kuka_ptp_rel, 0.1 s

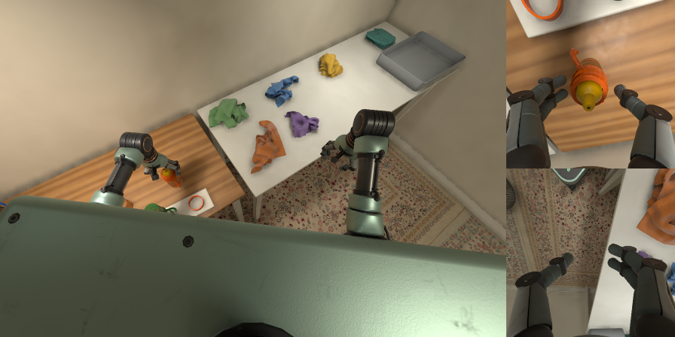R joints 9 3 106 4 -111 -49, 468 -245 247, 7 2 -100, 64 77 6, 51, tips 0 -35 145, 12 34 146, -12 34 146. L joints -3 29 88 29 -85 -71, 399 415 113, 0 0 -100, -34 94 0, 69, tips 0 44 145, 12 -43 146, -12 -42 147. Torso joints 930. Base. Camera 113 8 874, 42 5 -91, 12 -99 0

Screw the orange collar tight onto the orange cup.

R: GRIP(51.7)
L: PTP_REL {A1 0.06, A2 -0.05, A3 -0.04, A4 -0.04, A5 -0.05, A6 11.93}
L: GRIP(69.8)
